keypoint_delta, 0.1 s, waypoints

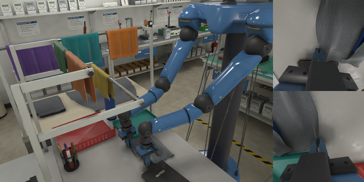R -87 821 927, 5 100 3, -86 6 -51, 11. L 13 821 777, 0 100 0, 86 0 51, 2. Base. Camera 834, -2 45 89, 100 5 0

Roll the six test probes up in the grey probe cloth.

R504502502496500497504500503 L499502499505500504497500499 B500499500
